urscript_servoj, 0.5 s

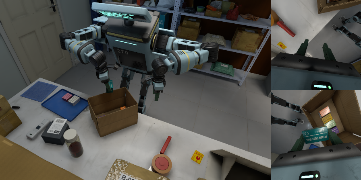R joints 122 13 -91 89 -72 84 -47, 459 28 1016, -15 17 -97, 84 54 -3, 75. L joints 148 64 -121 119 -77 84 -10, 422 324 1011, 0 0 -100, -87 -49 0, 50. Torso joints 431. Base. Camera 1163 499 1729, -69 -28 -67, -40 92 2
servoj([2.1240, 0.2282, -1.5863, 1.5477, -1.2493, 1.4574, -0.8227]) # right
rq_move(81) # right
servoj([2.5859, 1.1231, -2.1097, 2.0794, -1.3483, 1.4616, -0.1821]) # left
rq_move(139) # left
set_torso([0.431])
set_base([0.000, 0.000, 0.0000])

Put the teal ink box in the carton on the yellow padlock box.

servoj([2.0892, 0.1064, -1.5457, 1.4126, -1.2423, 1.5019, -1.1344]) # right
rq_move(86) # right
